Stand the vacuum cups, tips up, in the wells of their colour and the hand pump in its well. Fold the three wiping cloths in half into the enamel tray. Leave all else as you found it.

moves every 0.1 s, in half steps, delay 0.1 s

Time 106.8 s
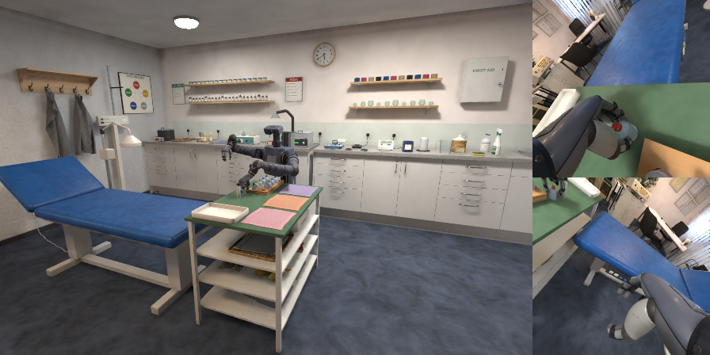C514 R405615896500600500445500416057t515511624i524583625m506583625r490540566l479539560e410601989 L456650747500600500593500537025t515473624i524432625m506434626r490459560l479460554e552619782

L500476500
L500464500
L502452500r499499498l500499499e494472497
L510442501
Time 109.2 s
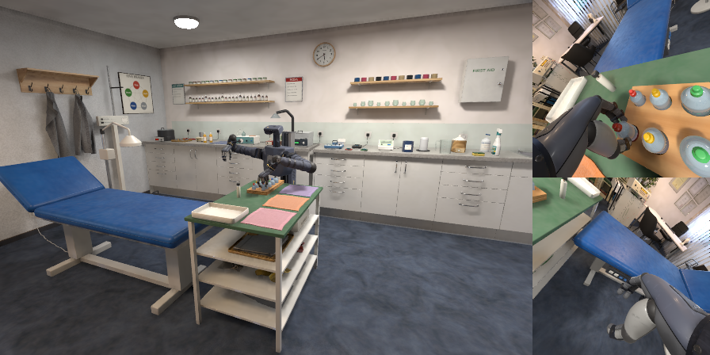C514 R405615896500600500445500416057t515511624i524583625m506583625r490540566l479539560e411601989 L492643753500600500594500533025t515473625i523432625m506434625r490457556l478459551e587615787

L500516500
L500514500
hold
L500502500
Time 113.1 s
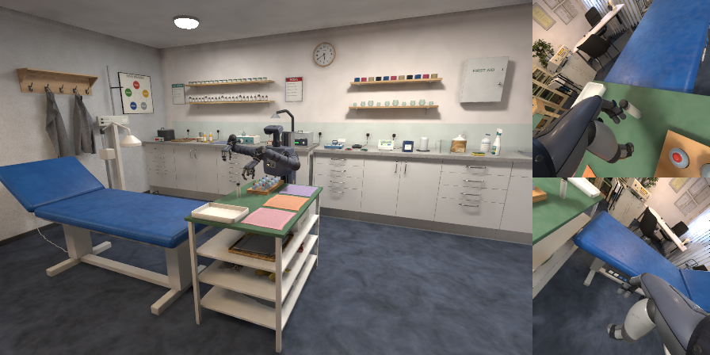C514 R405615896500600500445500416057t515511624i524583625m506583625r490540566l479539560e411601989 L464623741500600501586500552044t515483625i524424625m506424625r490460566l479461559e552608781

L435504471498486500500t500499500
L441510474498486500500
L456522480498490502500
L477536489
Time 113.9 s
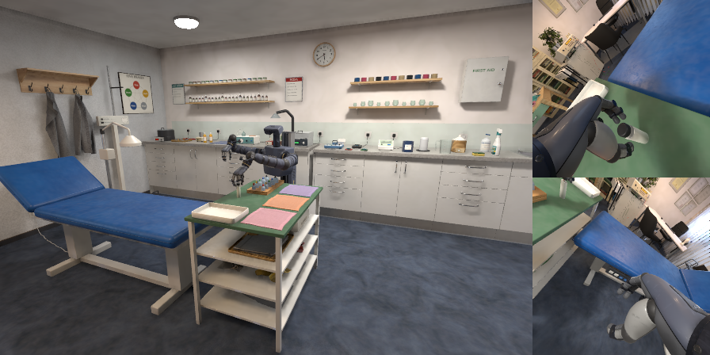C514 R405615896500600500445500416057t515511624i524583625m506583625r490540566l479539560e411600989 L447634733500600500579500562043t515482625i524424625m506424625r490460566l479461559e533608785

L502520500
L500506500
hold
Lt500495500i500504500m500504500
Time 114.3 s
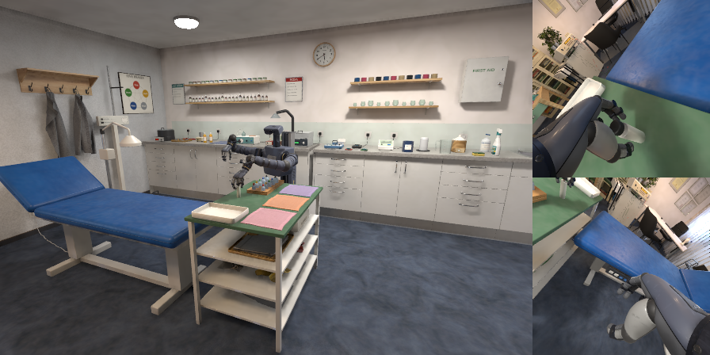C514 R405615896500600500445500416057t515511624i524583625m506583625r490540566l479539560e411601989 L447638733500600500579500562043t515482625i524424625m506424625r490460566l479461559e535610784

L500500500t500494500i500505500m500505500
Lt500494500m500505500
Lt500494500i500505500m501505500
Lt500495500i500504500m501505500
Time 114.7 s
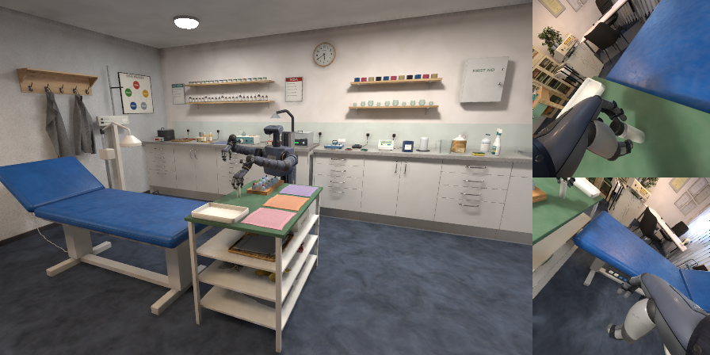C514 R405615896500600500445500416057t515511624i524583625m506583625r490540566l479539560e411601989 L447638733500600500579500562034t515477625i524428625m506428625r490460566l479461559e534610784

Lt500495500i500505500m500505500
Lt500494500i500505500m500505500
Lt500499499i500505500m500505500
Lt501496499i500501500m500501500
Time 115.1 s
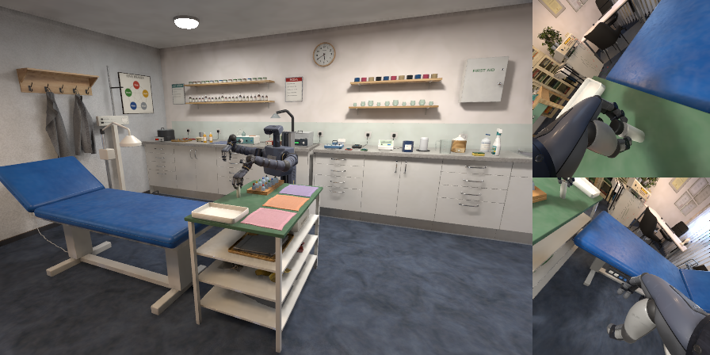C514 R405615896500600500445500416057t515511624i524583625m506583625r490540566l479539560e411601989 L447638733500600500579500562024t515472625i524433625m506434626r490460566l479461559e534610784

Lt501490497i499502499m500503498r500500498l500500499
Lt502484495i499504498m499505497r500500497l501500497
Lt501484495i499507498m499507497r500500497
Lt501486496r500500497l501499497
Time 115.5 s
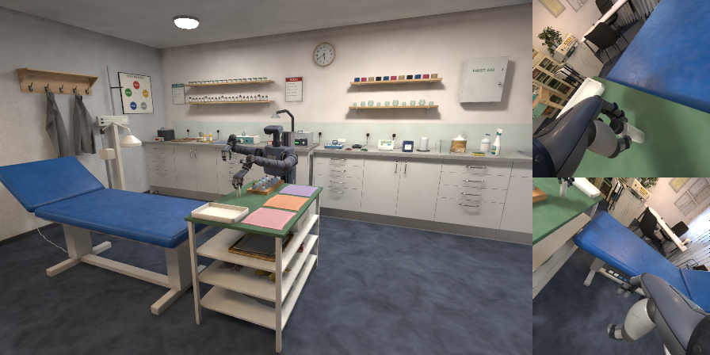C514 R405615896500600500445500416057t515511624i524583625m506583625r490540566l479539560e411601989 L447638733500600500579500562022t515470624i524433625m506435625r490460565l479461558e534610784

Li499508498r500500497
Lr500500497l500500498
Lr500500497l500500498
hold
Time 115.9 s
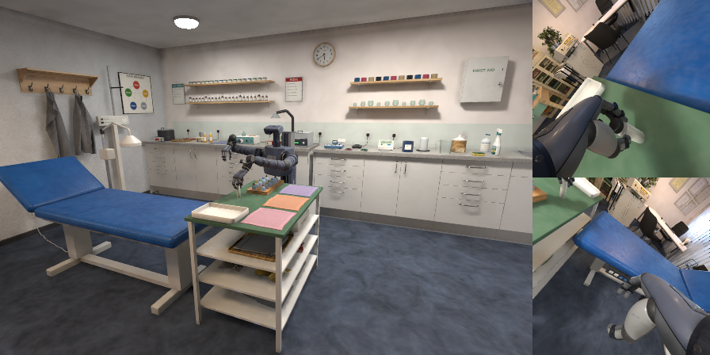C514 R405615896500600500445500416057t515511624i524583625m506583625r490540566l479539560e411601989 L447638733500600500579500562021t515470624i524433625m506435625r490460561l479460555e534610784

L500498500r500499497l500499498
R500492500e500490500 L500490500e498490500
R500476500e500476500 L500476500e498476500
R502460500e500462500 L500460500r500499499l500499499e498462500
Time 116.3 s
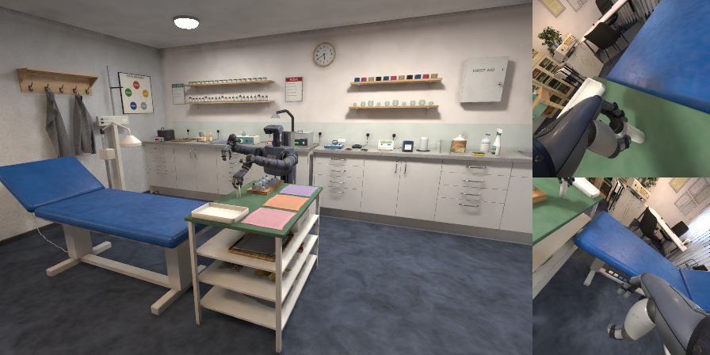C514 R405614896500600500445500416057t515511624i524583625m506583625r490540566l479539560e410600989 L447637733500600500579500562021t515470624i524433625m506435625r490459557l478459552e534610784

R502450500e498456498 L502450500e498454500
R500446500e499454496 L500446502e498450500
R500458500e500460498 L500456502r499499499l500500499e498460500
R500468500e500468500 L500468500e498468500
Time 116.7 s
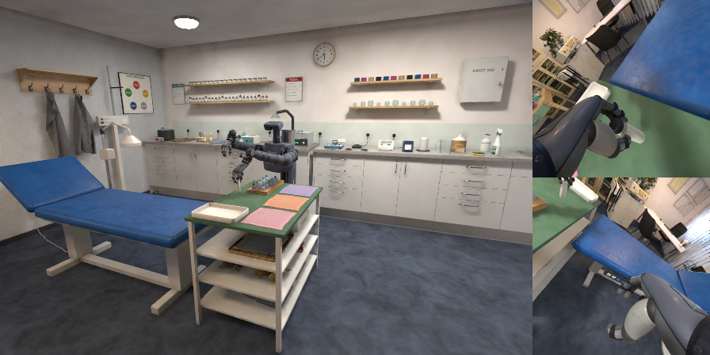C514 R405603896500600500445500416057t515511624i524583625m506583625r490540566l479539560e410591988 L447626733500600500579500562021t515470624i524433625m506435625r490458557l478458552e534600784

R500468500e500468500 L500468500e500468500
R500466500e500466500 L500466500e500466500
R500468502e500468502 L502466500e500466500
R500472502e501466504 L502470500e502466500
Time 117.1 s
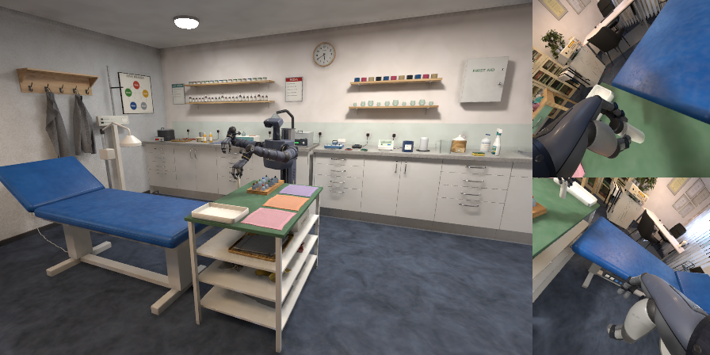C514 R405596896500600500445500416057t515511624i524583625m506583625r490540566l479539560e410583988 L447619733500600500579500562021t515470624i524433625m506435625r490458556l478459551e534593784

R500484500e503472506 L500482500e502476498
Re501490504
hold
hold
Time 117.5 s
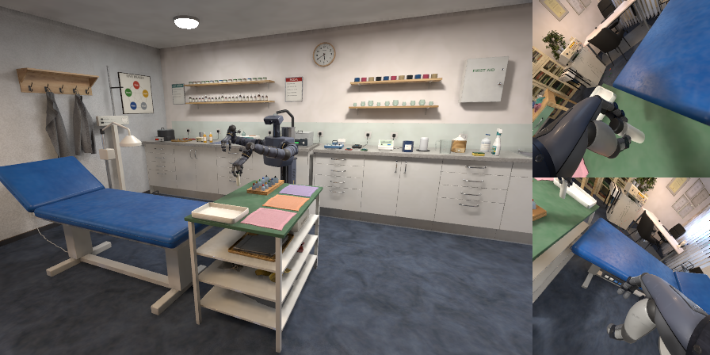C514 R405593896500600500445500416057t515511624i524583625m506583625r490540566l479539560e411578989 L447616733500600500579500562021t515470624i524433625m506435625r490458556l478459551e534588784

hold
L502498502
L503498510t500488497i498509498
L505498523
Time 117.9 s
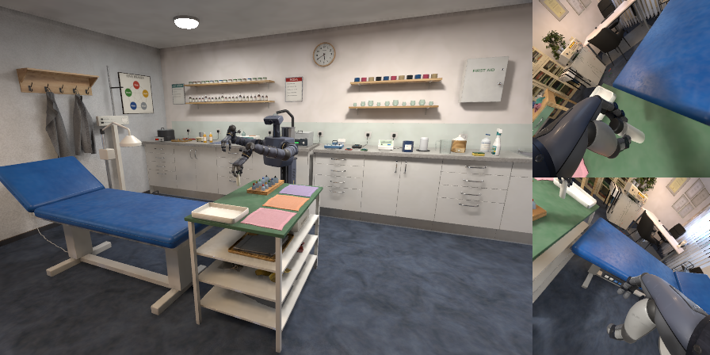C514 R405593896500600500445500416057t515511624i524583625m506583625r490540566l479539560e411578989 L447616733500600500579500562021t515470624i524433625m506435625r490458556l478459551e535588784

L509498538502504500500
L516498548t502486497i499507498
L519498559500506500500
L519498567500506500500
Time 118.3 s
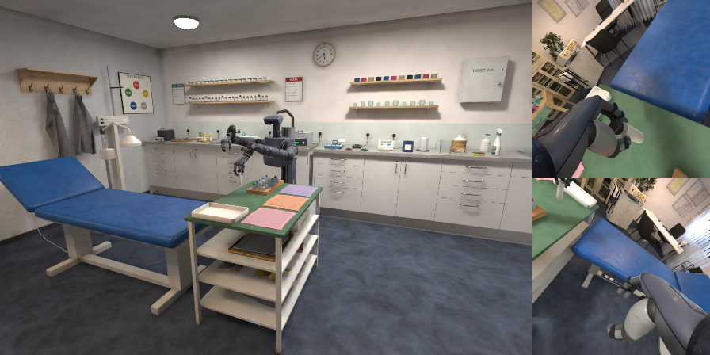C514 R405593896500600500445500416057t515511624i524583625m506583625r490540566l479539560e411578989 L449616742500600500580500560021t514471625i523434625m506435625r490458556l478459551e541590783

L521496571502506498500
L523496572502508498500
L527498572502508500500
L529498570500508500500e543496498
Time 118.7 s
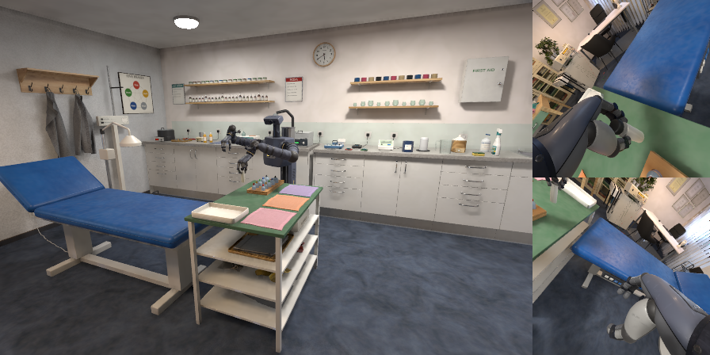C514 R405593896500600500445500416057t515511624i524583625m506583625r490540566l479539560e411578989 L454615758500600500583500556021t514470625i523434625m506435625r490458556l478459551e550591782

L531498569500510498500
L534498567502510498500
L534498567502510500500
L536500565502512500500
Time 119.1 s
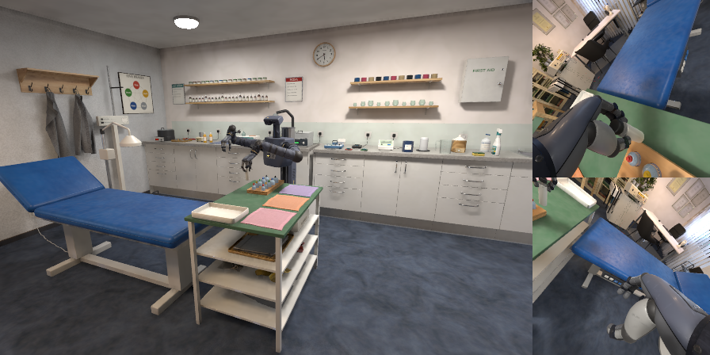C514 R405593896500600500445500416057t515511624i524583625m506583625r490540566l479539560e411578989 L462615773500600500587500550021t514470625i523434625m506435625r490458556l478459551e559591781

L538500565502512500500
L538498565500510500500
L536498565500510498500
L536500565502510498500
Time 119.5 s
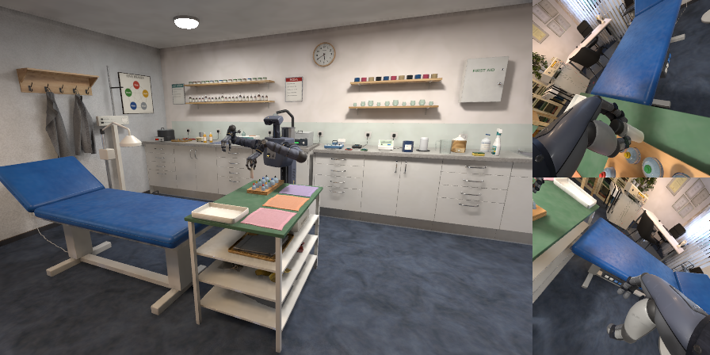C514 R405593896500600500445500416057t515511624i524583625m506583625r490540566l479539560e411578989 L470615788500600500591501542021t514470625i523434625m506435625r490458556l478459551e567592782

L538500565502510500500
L538498565500510500500
L538498565500512498500e526490503
L536500563502512498500
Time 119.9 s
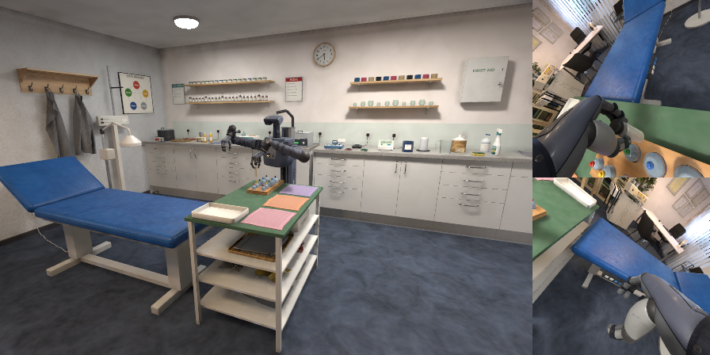C514 R405593896500600500445500416057t515511624i524583625m506583625r490540566l479539560e411578989 L478615803500600500594500535021t514470625i523434625m506435625r490458556l478459551e573592783

L533500559502510500500
L528500550500508500500
L521498541500506500500
L516498530
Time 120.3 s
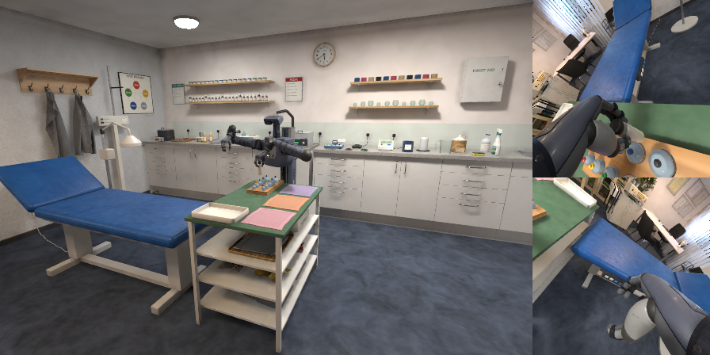C514 R405593896500600500445500416057t515511624i524583625m506583625r490540566l479539560e411578989 L485615815500600500596500528021t514470625i523434625m506435625r490458556l478459551e577590784

L510500515502502498500
hold
hold
hold
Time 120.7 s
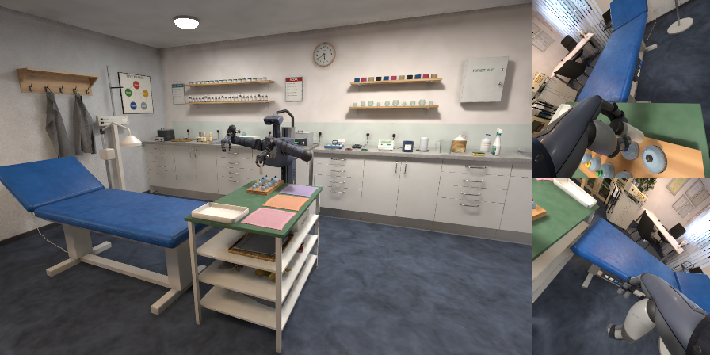C514 R405593896500600500445500416057t515511624i524583625m506583625r490540566l479539560e411578989 L487615818500600501596500527021t514470625i523434625m506435625r490458556l478459551e577590784

hold
L498498502500502500500
B500500502
R501500496 L498500502 B500500504
R501500494500498500500 L498500502 B500500506
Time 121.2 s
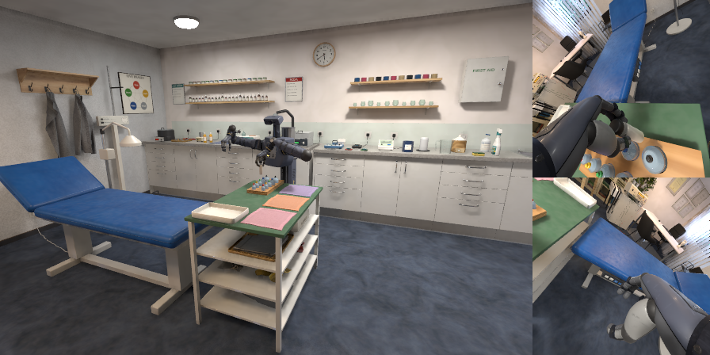C514 R405593895500600500445500416057t515511624i524583625m506583625r490540566l479539560e410578989 L487615818500600501596499526021t514470625i523434625m506435625r490458556l478459551e577590784

R503500492 L496500501 B500500507
R503500492 L492500503500502500500 B500500509
R501500494500498500500 L491500505498504500500 B500500510
R501500496 L489500505 B500500511
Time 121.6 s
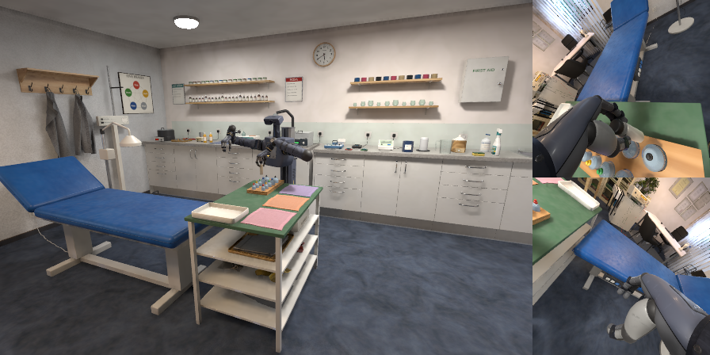C514 R406593891500600500448500415057t515511624i524583625m506583625r490540566l479539560e408578985 L488615817500600501596499528021t514470625i523434625m506435625r490458556l478459551e578590784

R501498496 L487498506500504502500 B500500512
R501498494 L485498506 B500500514
R503500494500498500500 L483500506500504500500 B500500515
R503500494 L481500508500506500500 B500500516
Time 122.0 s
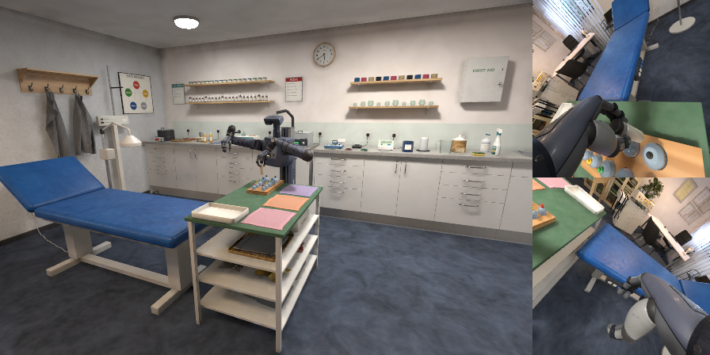C514 R407593885500600500452500412057t515511624i524583625m506583625r490540566l479539560e405578979 L489615817500600500596500529021t514470625i523434625m506435625r490458556l478459551e580590785

R501500496 L479500509500506500500 B500500517
R501500496 L478500511500506500500 B500500519
R501500496 L476498511500508500500 B500500519
R503500496500498500500 L474498511500508500500 B500500520
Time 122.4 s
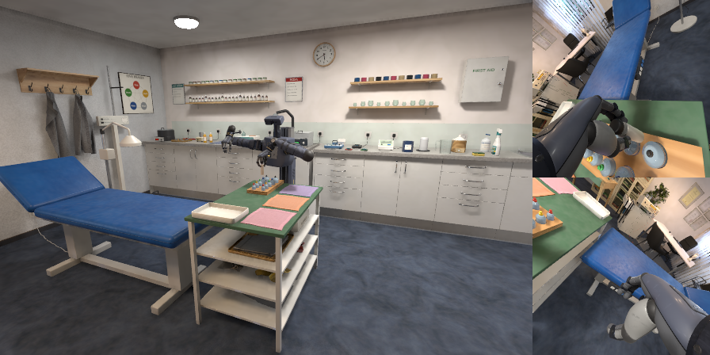C514 R409593878500600500457500410057t515511624i524583625m506583625r490540566l479539560e402577971 L490615817500600500596500529021t514470625i523434625m506435625r490458556l478459551e581591786

R503500496 L474500511500508500500 B500500521
L472500512500508500500 B500500522
R500498498 L472500512500508502500e472496494 B500500522
R500498498 L470500512500508502500 B500500523
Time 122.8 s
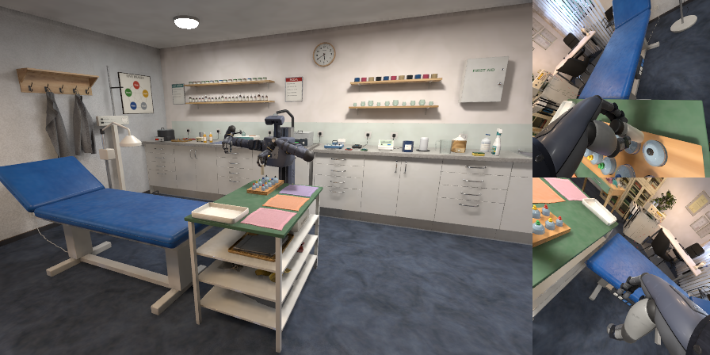C514 R413593869500600500464500407057t515511624i524583625m506583625r490540566l479539560e399577962 L490615816500600500596499530021t514470625i523434625m506435625r490458556l478459551e582591788

R502500498 L470498514500508500500i499508497m501505498 B500500523
R502500498 L468500516500510500500 B500500523
R500500498 L468500514500510500500 B500500524
R500500498500498500500 L468500514500510500500 B500500525
